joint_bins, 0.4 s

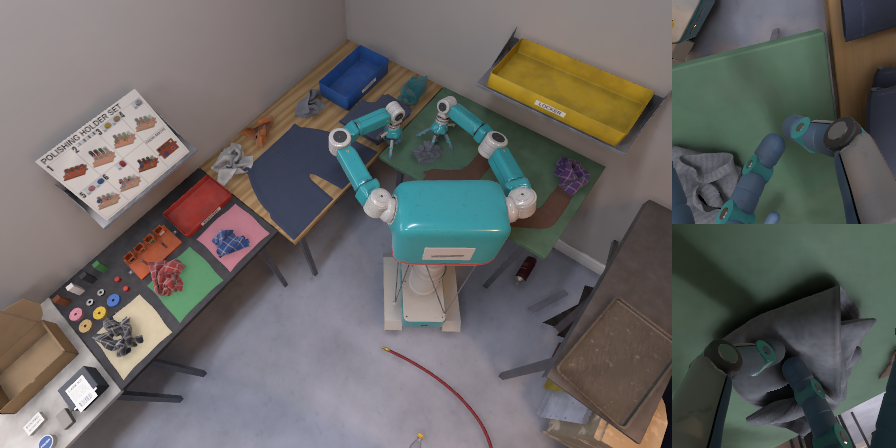R joints 88 12 -58 39 91 -100 -107, 534 -16 833, -29 15 -94, -83 45 33, 4, tips 0 -9 123, 94 0 110, 0 8 123, -95 0 109. L joints 93 55 -76 96 -81 89 144, 493 199 895, 0 1 -100, 11 99 1, 3, tips 0 8 123, 96 0 109, 0 -8 123, -96 0 109. Torso joints 329. Base. Camera -681 310 2350, 45 9 -89, 4 -100 -8

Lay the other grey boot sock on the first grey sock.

127 128 128 129 127 129 128 8 128 128 128 128 128 128 128 128 128 128 128 128 128 128 128 128 128 128 128 8 128 128 128 128 128 128 128 128 128 128 128 128 128 128 128 128
